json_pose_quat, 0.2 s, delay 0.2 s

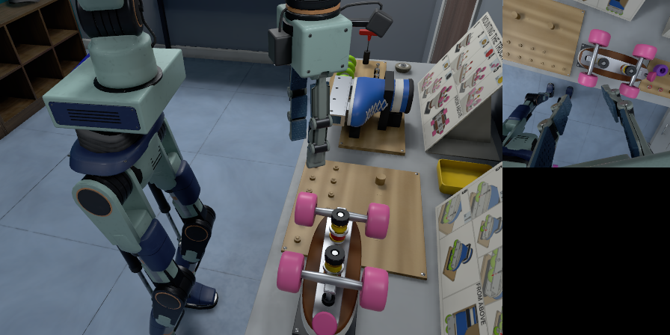R 441 -264 350, 1 0 -100, 43 -90 1, 60. Base. Camera 462 -741 684, -17 76 -63, 98 18 -4
{"arm": {"position": [0.441, -0.264, 0.350], "rotation": [0.003, 0.975, 0.220, 0.005], "gripper": 0.060}, "base": [0.000, 0.000, 0.000]}

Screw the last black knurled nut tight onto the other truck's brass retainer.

{"done": true}
